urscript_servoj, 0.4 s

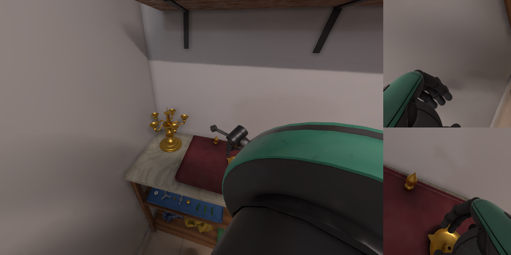R joints -36 33 39 125 13 -85 69, 261 -558 113, 8 0 -100, 21 -98 2, 35, tips 15 22 124, 23 71 125, 6 72 125, -10 40 66, -21 39 60. L joints -41 12 0 132 3 -54 6, 268 230 -13, -3 4 -100, -100 5 3, 39, tips 15 -20 124, 21 -74 125, 4 -74 126, -12 -75 122, -28 -76 109. Torso joints 378. Base. Head -46 34. Camera 70 -64 604, 57 -59 -57, -72 -70 1
servoj([-0.6291, 0.5697, 0.6865, 2.1799, 0.2299, -1.4906, 1.2080]) # right
rq_move(163) # right
set_thumb([0.015, 0.022, 0.124]) # right
set_index([0.023, 0.071, 0.125]) # right
set_middle([0.006, 0.072, 0.125]) # right
set_ring([-0.010, 0.040, 0.066]) # right
set_little([-0.021, 0.039, 0.060]) # right
servoj([-0.7174, 0.2048, 0.0035, 2.3000, 0.0506, -0.9481, 0.1076]) # left
rq_move(151) # left
set_thumb([0.015, -0.020, 0.124]) # left
set_index([0.021, -0.074, 0.125]) # left
set_middle([0.004, -0.074, 0.126]) # left
set_ring([-0.012, -0.075, 0.122]) # left
set_little([-0.028, -0.076, 0.109]) # left
set_torso([0.378])
set_base([0.000, 0.000, 0.0000])
set_head([-0.7985, 0.5952])

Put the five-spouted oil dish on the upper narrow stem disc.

servoj([-0.7696, 0.4755, 0.7576, 2.1332, 0.2326, -1.3554, 1.1442]) # right
set_little([-0.022, 0.039, 0.059]) # right
servoj([-0.7167, 0.2044, 0.0031, 2.2982, 0.0500, -0.9472, 0.1075]) # left
set_thumb([0.015, -0.019, 0.124]) # left
set_middle([0.004, -0.074, 0.125]) # left
set_little([-0.027, -0.077, 0.109]) # left
set_base([0.000, 0.000, -0.0001])
